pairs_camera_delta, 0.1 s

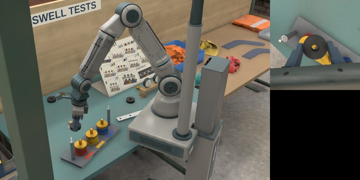R -273 160 1577, -20 85 49, -15 -52 84, 50. Base. Camera 1967, 2 -85 -53

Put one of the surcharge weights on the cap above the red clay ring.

position x=+20 y=+33 z=-6 rotation rx=+0.0 ry=-1.3 rz=-1.3 grip=-10 | base forward=+0 left=+0 turn_left=+0.0
